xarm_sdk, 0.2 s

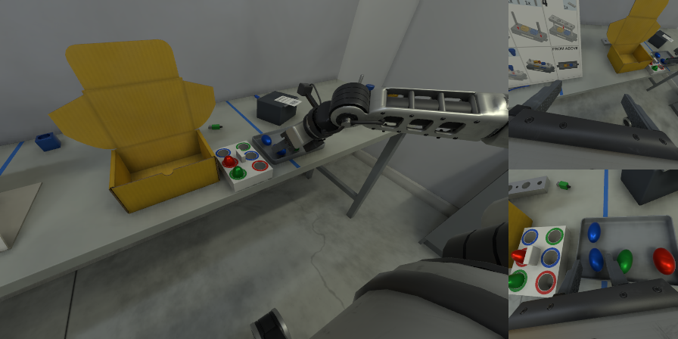R 454 -311 44, 65 15 -75, 23 -97 0, 42. L 284 335 218, 72 -38 -58, -45 -89 2, 110. Base. Head -28 42. Camera 114 -40 336, 66 -35 -67, -47 -88 0
right.set_servo_cartesian([453.9, -310.6, 43.8, 179.9, -41.7, 13.4])
right.set_gripper_position(328)
left.set_servo_cartesian([284.1, 335.4, 218.0, 177.8, -54.6, -25.0])
left.set_gripper_position(850)
base.move(0.0, 0.0, 0.0)
head.move(-28.0, 41.9)

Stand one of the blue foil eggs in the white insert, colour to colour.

right.set_servo_cartesian([460.3, -309.5, 23.8, 179.9, -41.7, 13.9])
left.set_servo_cartesian([284.4, 335.3, 218.0, 177.8, -54.6, -25.0])
base.move(0.1, 0.1, 0.0)
